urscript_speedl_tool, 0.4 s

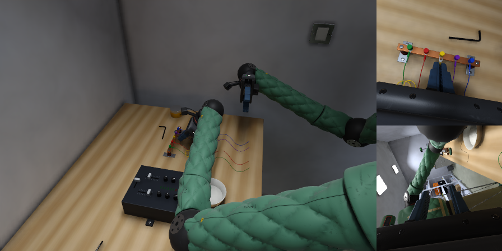R 207 525 843, -19 14 -97, 3 99 14, 41. L -48 719 891, -62 77 16, 25 0 97, 2. Camera 758, -1 59 81, 100 2 0

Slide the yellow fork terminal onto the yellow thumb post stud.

speedl(in_tool([0.000, 0.000, 0.000, 0.00, 0.00, 0.00]), a=5) # right
rq_move(160) # right
speedl(in_tool([-0.005, -0.001, 0.006, 0.00, 0.00, 0.00]), a=5) # left
rq_move(255) # left
